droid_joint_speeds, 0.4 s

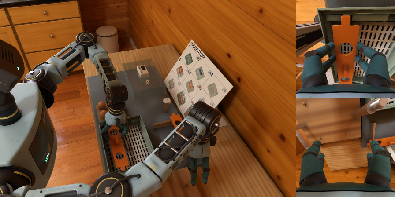R joints 97 11 -80 48 88 -104 -52, 595 -100 226, 0 0 -100, 0 100 0, 112, tips 19 -66 131, 19 66 131, -19 66 131, -19 -66 131. L joints 104 57 -111 131 -81 78 80, 328 165 91, -14 -6 -99, 97 16 -15, 44, tips 19 30 130, 19 -30 131, -19 -30 131, -19 30 131. Torso joints 630. Base. Camera 388 -524 925, 9 73 -68, 99 -12 0

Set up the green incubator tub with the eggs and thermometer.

[0.00, 0.00, 0.00, 0.00, 0.00, 0.00, 0.00, 0.00, 0.000, 0.000, 0.000, 0.000, 0.000, 0.000, 0.000, 0.000, 0.000, 0.000, 0.000, 0.000, -0.03, 0.01, -0.01, -0.01, -0.02, -0.04, -0.03, 0.74, 0.000, 0.000, 0.000, 0.000, 0.000, 0.000, 0.000, 0.000, 0.000, 0.000, 0.000, 0.000, 0.000, 0.000, 0.000, 0.000]
